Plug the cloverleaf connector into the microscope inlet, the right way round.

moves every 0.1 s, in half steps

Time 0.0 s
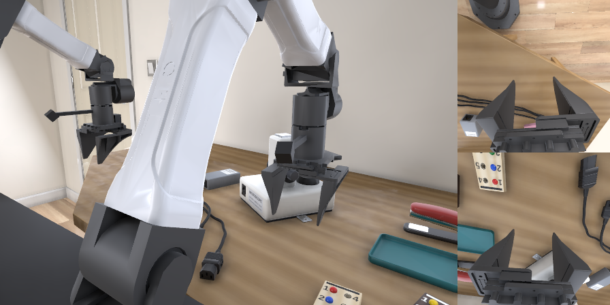C514 R528559368501600500418501557075 L404559454500600501419499559075

R500500500500500500489
R480498503507498497500 L516496492502506495500
R450496510519494493500 L542488480506514487500
R415494513529490487500 L573482466511524479500
R385490517541486478500 L605478454515534471500
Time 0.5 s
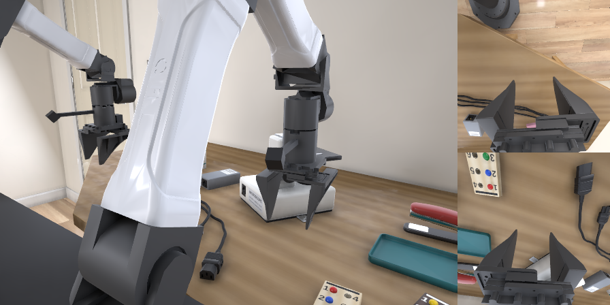C514 R522560366502600502416501555064 L407559452502600502421500562075

R367484528552482472500 L629472445519542465500
R364486536557484470500 L640468446519544461500
R363490540560486471500 L646464452521544458500
R367496543560488473500 L651458459522544456500
R367494543560490473500 L652464460522544456500
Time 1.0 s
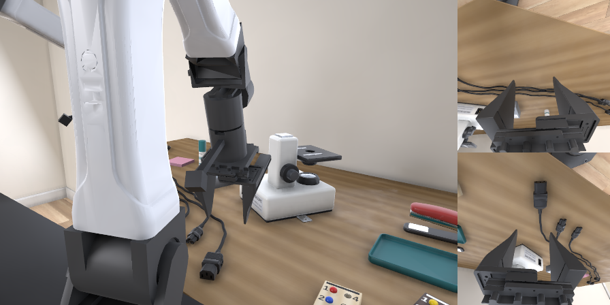C514 R496559368512595528409499541064 L428555442520598508439506579075

R369492543563490474500 L651478459519544459500
R385506536554494478500 L653482458518544461500
R414530528540498481500 L655480457518544461500
R449540523 L657476456519544461500
R479536518 L659478456519546459500
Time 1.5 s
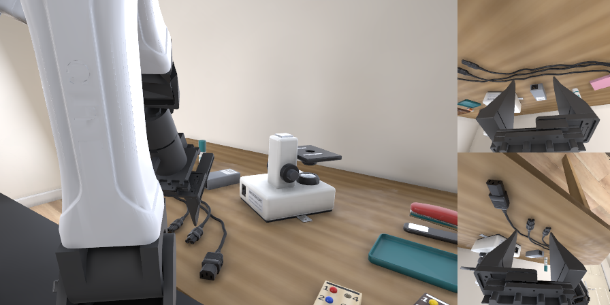C514 R477562370517586549405501532064 L450552434539592509460508591075

L657480452519546459500
L655478451518546461500
L655476451519546461500
L655472451519546459500
L643472453518542461500
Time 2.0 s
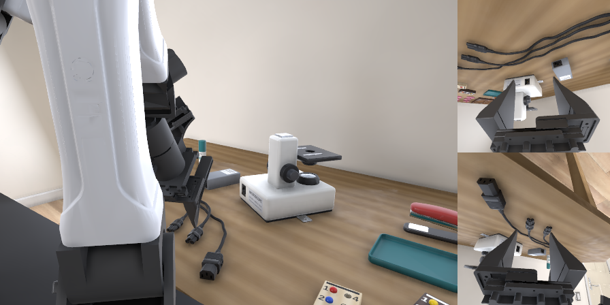C514 R477564372520583552406501535064 L471549424557582505483505598075

L626476459515538467500
L600482469514530474500
L572488482
L548492491506514487500
hold
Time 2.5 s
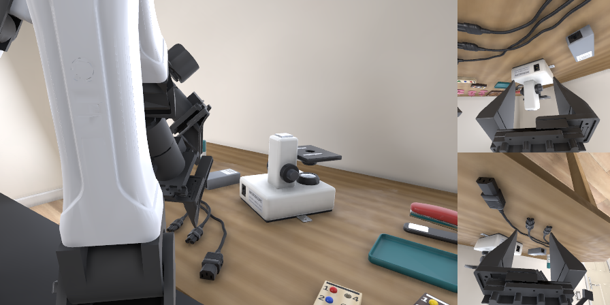C514 R477563373520583552406501535064 L483547420566575502497500600075

hold
L519500499
hold
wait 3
R515530507501502502478
R528548517503502503500
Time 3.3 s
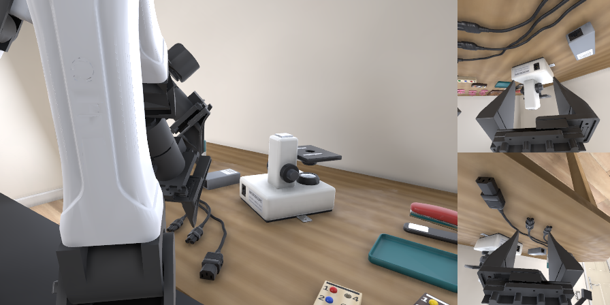C514 R477564373520583552406501535047 L484547420567575502497500600075

R534566522
R531572520504502505500
R518558521
R506536521
R500518522
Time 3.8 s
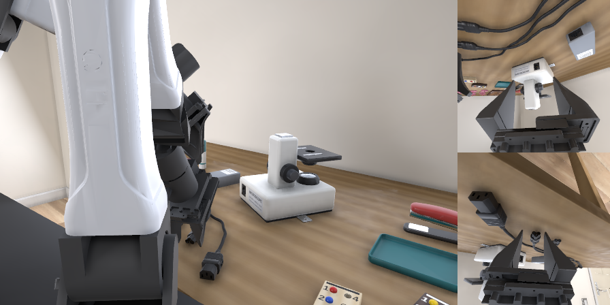C514 R482574374520584551407500538042 L484547420567575502497500600075

hold
hold
hold
hold
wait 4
R503508501494498502500
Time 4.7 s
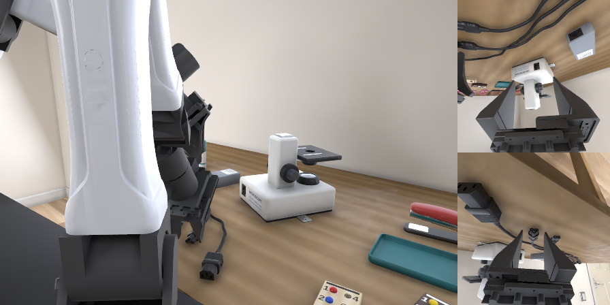C514 R482573377520582554407498537042 L484547420567575502497500600075

R502506506489498504500
R503508507487498505500
R502506510485498506500
R500504511486498507500
R498508505
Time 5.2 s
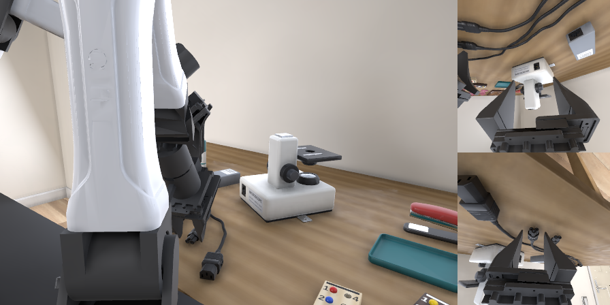C514 R482574378518584551407497537042 L484546420567575502497500600075

R499510496487498505500
hold
hold
hold
hold
hold
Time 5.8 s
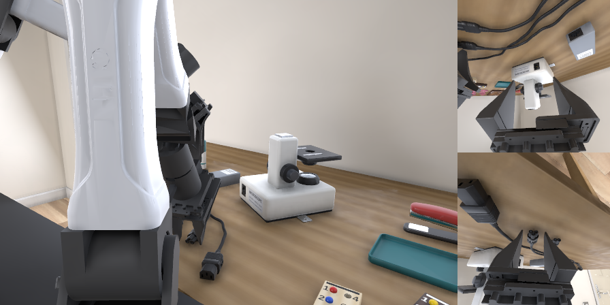C514 R482575377516587547407497537042 L484546420567575502497500600075

hold
hold
R501502504
R501502504496498501460
R501502504496498501460
R501502504496498501471
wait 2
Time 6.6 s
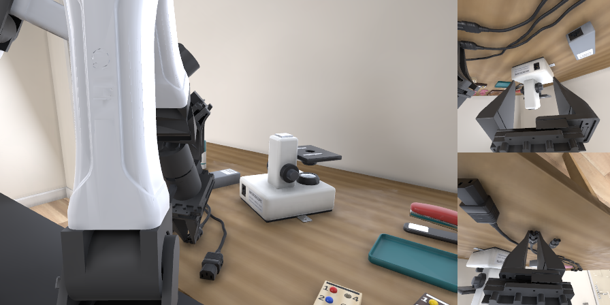C514 R482575378516587547407497537017 L484546420567575502497500600075

hold
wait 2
R505456509504500499500 L507492491507510489465
R508416516509500497500 L500484483513518482500
R510388515511488502500 L497482475521526475500
R510374515513474506500 L489482466528534472500
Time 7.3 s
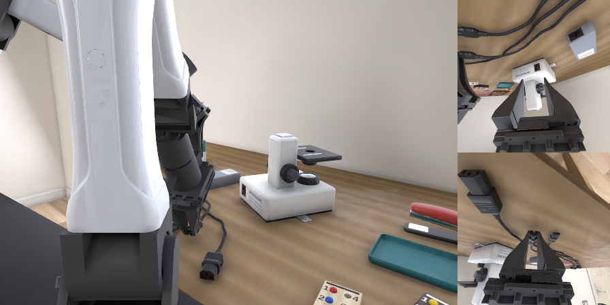C514 R482569379516586549407497536017 L482549419568573501501497600040

R510388509511460511500 L494468462534540464500
R509418495503448514500 L508458465538544458500
R504444482497440514500 L513456467540546453500
R500458477495434515500 L515460471540546453500
R497468480494432517500 L512464470541546455500
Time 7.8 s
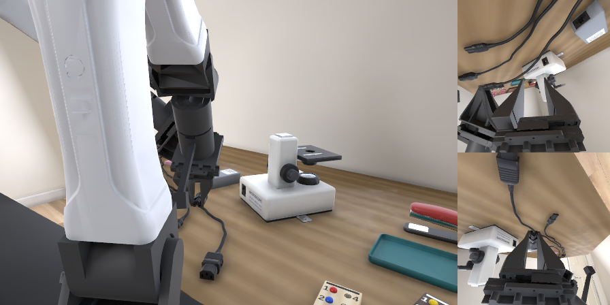C514 R486557378500585552402490516017 L479549413578563497519480596040

R497472486494430519500 L510464469541546455500
R497468491497430520500 L509462467541546455500
R495468493498430522500 L509458467540546453500
R495472491497436520500 L509456467540546453500
R492472490499444520500 L509456467542546452500
